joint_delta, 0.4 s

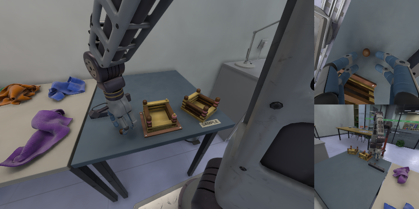R joints -30 4 126 0 50 1, 646 192 31, 0 0 -100, 87 49 -1, 42, tips 18 -29 146, 18 29 146, -18 29 146, -18 -29 146. Torso joints 192. Base. Head -20 39. Camera 330 161 375, 73 -27 -63, -34 -94 0

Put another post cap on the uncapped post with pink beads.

R501513514500473499477t500509500i500491500m500492500r500508500
